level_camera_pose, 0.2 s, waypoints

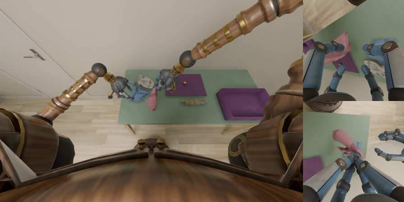R 50 599 416, -46 89 0, -63 -33 70, 3, tips 0 -7 182, 10 1 184, -1 16 183, -8 4 183. L -161 684 427, 51 86 -3, -80 47 -38, 74, tips 0 47 179, 47 0 179, 0 -47 179, -47 0 179. Base. Head 0 62. Camera 1786, 0 89 46, 100 0 0
R513650354454589500437467570003t500500500i500500500m500500500r500500500 L460671357551586497420547462074t500500500i500500500m500500500r500500500 B500500500 E500500

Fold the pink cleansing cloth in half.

R513648354459591500435471570000t500527483i459499474m502460472r540496474 L460680356571570497438561452077t500502500i501500500r499500500 E501500
